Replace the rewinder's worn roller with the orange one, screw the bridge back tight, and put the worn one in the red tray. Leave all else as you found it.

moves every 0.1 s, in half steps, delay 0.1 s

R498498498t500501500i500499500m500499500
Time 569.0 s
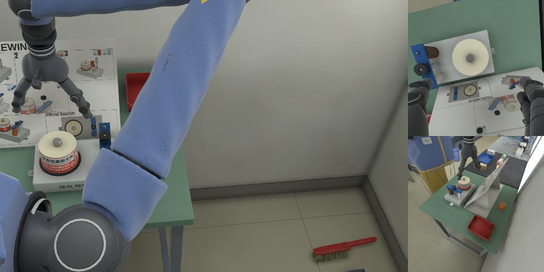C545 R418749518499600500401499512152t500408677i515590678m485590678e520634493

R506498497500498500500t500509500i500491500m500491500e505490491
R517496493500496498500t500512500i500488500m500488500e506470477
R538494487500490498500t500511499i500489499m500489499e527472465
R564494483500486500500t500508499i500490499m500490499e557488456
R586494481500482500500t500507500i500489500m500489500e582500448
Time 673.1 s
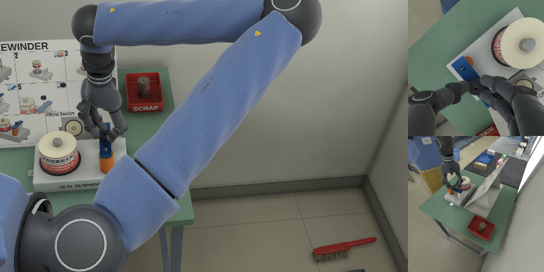C545 R452762511499600500421499562019t500476676i515517678m485518677e550644478

R498498500502588498500e506510501
R498498500500554500500
hold
hold
Rm500490497
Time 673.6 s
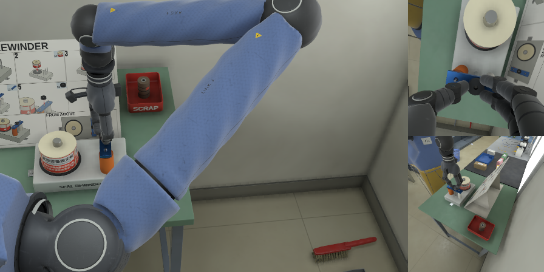C545 R452762511499600500470500595019t500476676i515516678m485518677e551646479

R500496498t500506498i500495498m500495498e501490494
R500494498t500499500i500501500m500501500e498478488
R498492498t500498500i500502500m500502500e496476488
R500490498502490500500t500497500i500503500m500503500e496478487
R500490498500458500500t500497500i500503500m500503500e498482488
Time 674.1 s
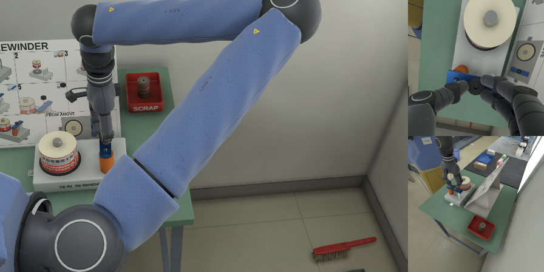C545 R452762511500600500470500595022t500474676i515518678m485519678e549642478

R498494498500422500500t500496500i500509500m500506500e501492494
R498498500500406500500t500499500i500508500m500506500
R498498498500402500500e501496496
R498498498500402500500i500502500
R498496498500402500500e503492493
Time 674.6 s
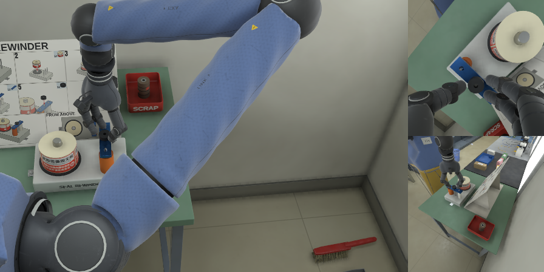C545 R452761511500600500418500557033t500471676i515527678m485526678e548638476

R498498498500402500500
R498498498500402500500e499494496
R498498498500404500500
R498496498500406500500e499494496
R498498498500406500500e507510503
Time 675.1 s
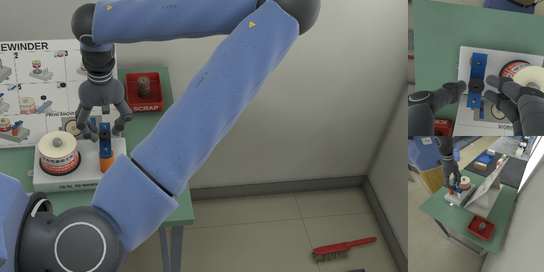C545 R452761511500600500405500470033t500471676i515527678m485527678e547636475

R496498499500404500500
R498498498500404500500
R498496498500404500500e499494496
R497498496500402500500
R498498498500402500500e497492496
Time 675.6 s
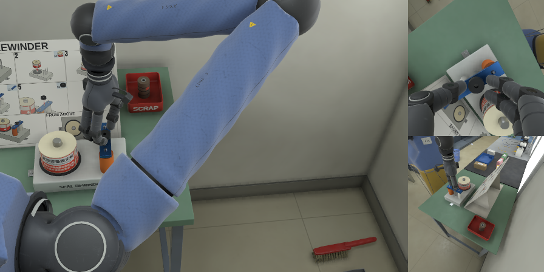C545 R452761511500600500463500407033t500471676i515527678m485527678e547636475

R498498498500402500500
R498496498500402500500e499494496
R498498498500402500500
R498498498500404500500e497494496
R498498498500404500500
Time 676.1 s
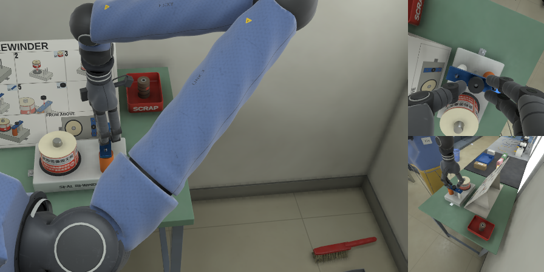C545 R452761511500600500551500414033t500471676i515527678m485527678e545633475

R498496498500402500500e501492494
R498498498498402500500
R498498498498402500500e501494496
R498500498500402502500
R497498496500402502500e501494494
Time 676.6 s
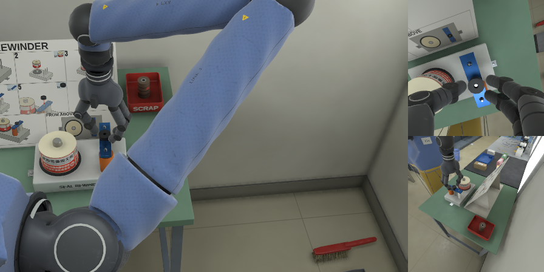C545 R452761511501600500599499487033t500471676i515527678m485527678e544631474

R498498498500404500500
R498498498500404500500e497492494
R498500498500402500500
R498498498500402500500e501496496
R498498498500412500500
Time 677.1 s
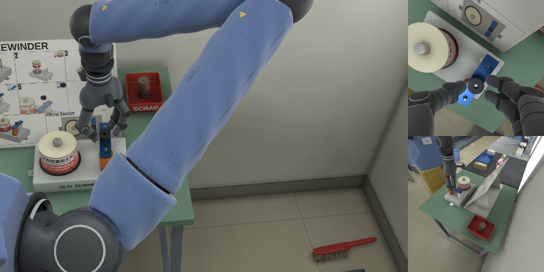C545 R452761511500600500572499570033t500471676i515527678m485527678e543628473

R498498498500446500500
hold
hold
Ri500499500
R498500498t500504500i500495500m500496500
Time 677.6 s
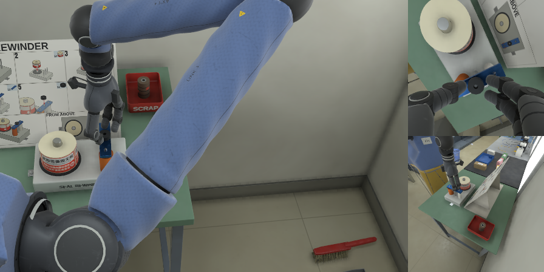C545 R452761511500600501537499593033t500471676i515527678m485527678e542628473

hold
R498500498500502500500t500504500i500495500
R498500498t500499500i500495500m500496500
R498500498500502500500t500499500i500495500m500496500
Ri500495500m500496500e502500498
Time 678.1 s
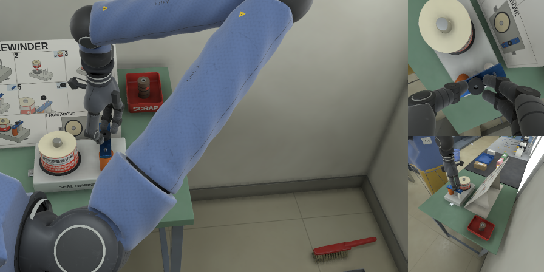C545 R452762511500600501538499593025t500474676i515521678m485522678e543628473

R498498498500502500500i500495500m500496500
R498498498500506500500i500499500m500496500
R498498498500522500500i500499499m500501500
R497498496500542500500t500506499i500495498m500497499
R497498496500568500500t500512496i500491497m500493497e507508503
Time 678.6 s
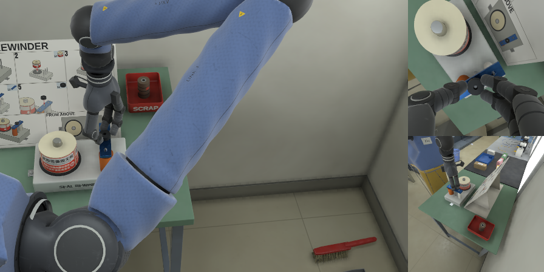C545 R452762512500600500548500587023t500473676i515518678m485520678e542628473

R500498498500586498500t500513495i500490496m500490496
R500498498502596498500t500513495i500489496m500489496
R500498498502598498500t500512496e509512503
R497496496500596500500t500513496
R497496496500596500500e508510501
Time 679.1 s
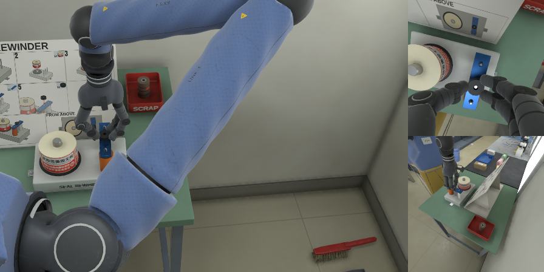C545 R452762511501600500597499524019t500476676i515516678m485518677e543630474

R498498498500598500500i500489496
R497496496500598498500e507512503
R497496496500596498500
R497498496502596498500e507510503
R498498498502598500500
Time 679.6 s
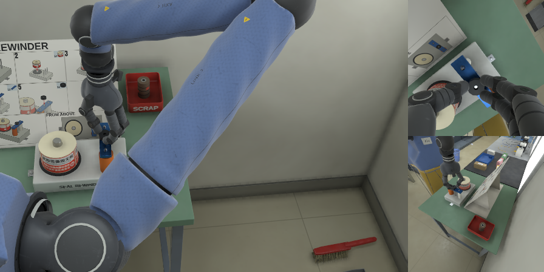C545 R452762511500600500580499439019t500476676i515517678m485518677e545633475

R498496498500598500500e507514503
R498496498500596500500
R496498499500596498500e507512505
R496498499500598498500
R496496499500598500500e508510501
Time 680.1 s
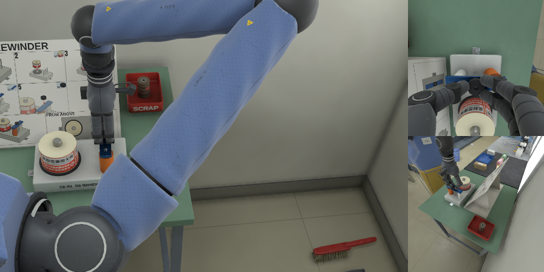C545 R452762511500600499502499400019t500476676i515517678m485518677e546636476

R498496498500596500500
R498498498500596500500e510512498
R496498499500598498500
R496496499502598498500
R496498499502596500500e510512500
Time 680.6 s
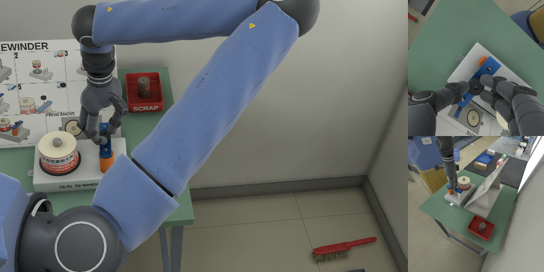C545 R452762511500600499423499437019t500476676i515517678m485518677e547638476

R498498498500596500500
R498496500500598500500e508514501
R498498500500598500500
R498498500500596500500e508510499
R498496500500596500500
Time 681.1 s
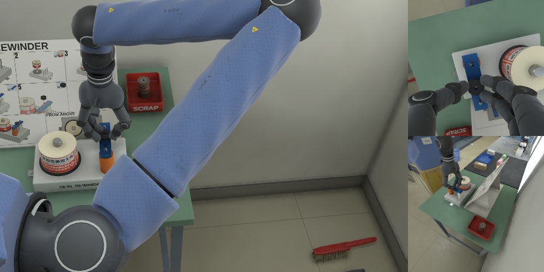C545 R452762511499600500402499521019t500476676i515517678m485518677e549641477

R498496500502598498500
R498498500502598498500e506510501
R498498500500598500500
R500496498500588500500e508510499
R500496498500552500500
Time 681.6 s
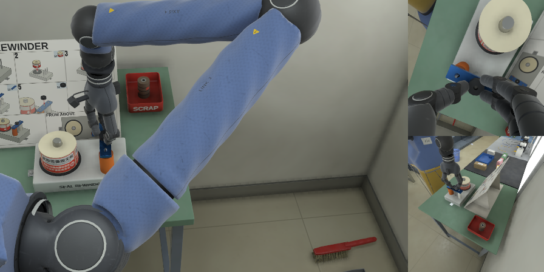C545 R452762511499600500455500590019t500476676i515516678m485518677e550643478

R498498498502518500500
hold
hold
R500496500t500509497i500493498m500493498
R500494500t500503499i500498499m500498499
R500490498500498498500t500499500i500501500m500501500
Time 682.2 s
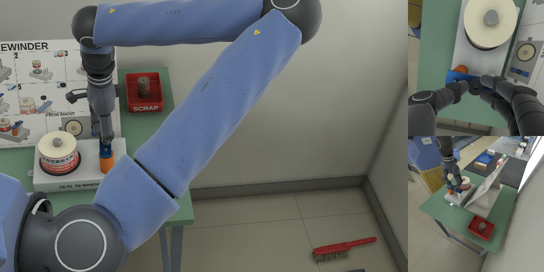C545 R452762511499600501469499595019t500476676i515517678m485518677e550643478

R498488498500492498500t500498500i500502500m500502500
R498490498500458500500t500497500i500503500m500503500
R500496498500422500500t500496500i500505500m500505500e505496493
R500498498500406500500i500508500m500507500
R496498499500404500500t500499500e499494496
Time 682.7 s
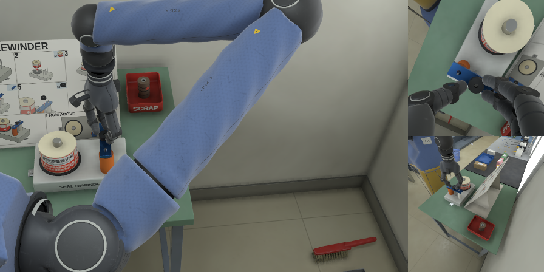C545 R452761511500600501436499576028t500471676i515522678m485522678e550642477

R496498499498402500500
R498498498500402500500i500502500e501494496
R500498498500402500500
R498496498500402500500e501494496
R498496498500404500500
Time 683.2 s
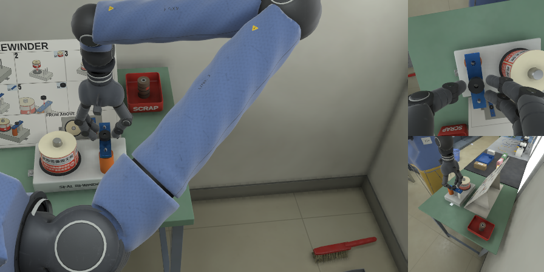C545 R452761511500600500400499496034t500471676i515527678m485527678e549639476

R498496498500404500500e499494496
R498498498500402500500
R496498499500402500500e498494498
R498498498500402500500
R498498498500402500500e499492496
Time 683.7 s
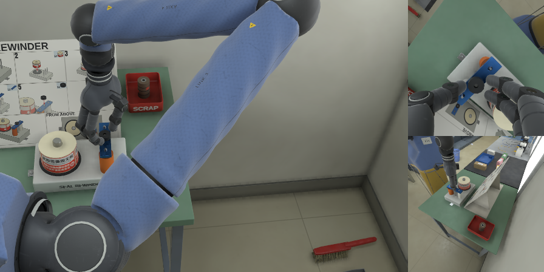C545 R452761511500600500441500419034t500471676i515527678m485527678e548637476

R498498498500402500500
R498496498500402500500e497492494
R498498498500402500500
R497498496500404500500e499494496
R497498496500404500500
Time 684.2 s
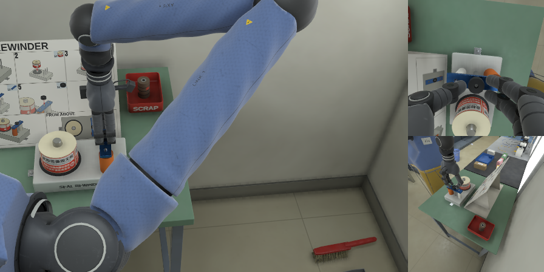C545 R452761511500600500528500404034t500471676i515527678m485527678e546635475

R498496498500402500500e499492496
R498496498500402500500
R498496498500402502500e499492492
R498498498498404502500
R498498498500404500500
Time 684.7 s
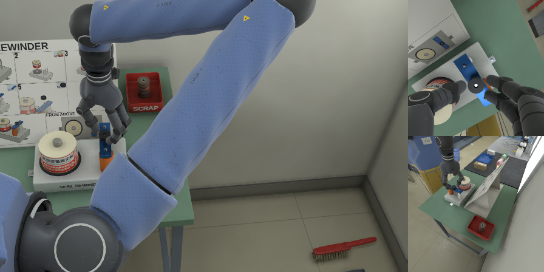C545 R452761511500600500593500463034t500471676i515527678m485527678e544632474

R498500498500402500500e500496498
R498500498500402500500
R498498498500402500500e499494494
R498498498500402500500
R498498498500404500500e501494494
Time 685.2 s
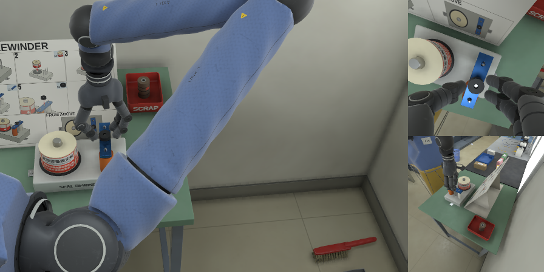C545 R452761511500600500586499550034t500471676i515527678m485527678e543630474

R498500498500404500500
R498500498500414500500e502496498
R498498498498450500500
hold
R498498498500498500500
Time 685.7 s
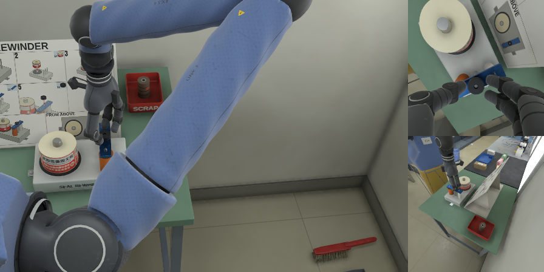C545 R452762511500600500537500593034t500471676i515527678m485527678e542627473

hold
hold
R498498498500502500500t500505500i500495500m500496500
R500500498
R500502498500502500500t500505500i500495500
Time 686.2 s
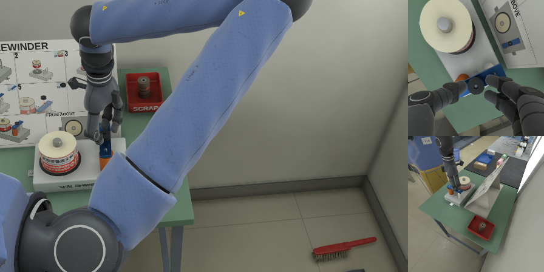C545 R452762511500600500537500593030t500473676i515525678m485525678e542628473

Rt500499500i500495500m500496500
Rt500499500i500495500m500496501
R498498498500502500500i500495500
Ri500494500m500495500
R498498498500506500500i500500499m500494500
